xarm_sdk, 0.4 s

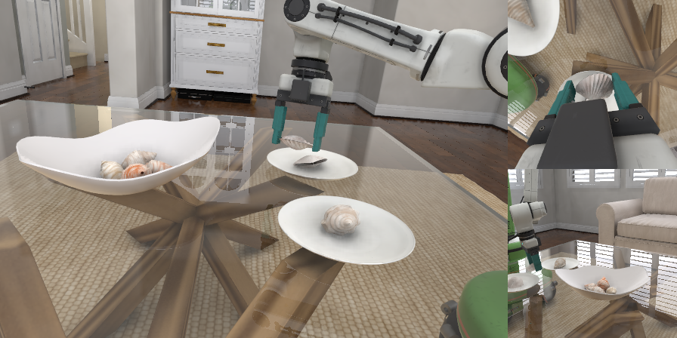R 582 -265 533, 7 17 -98, 92 -40 0, 70. Camera 700 427 731, -5 -93 -35, -100 3 8
arm.set_servo_cartesian([581.9, -264.6, 533.5, 180.0, -10.5, 66.5])
arm.set_gripper_position(636)

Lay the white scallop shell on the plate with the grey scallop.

arm.set_servo_cartesian([549.7, -267.9, 488.2, 180.1, -12.0, 72.7])
arm.set_gripper_position(588)
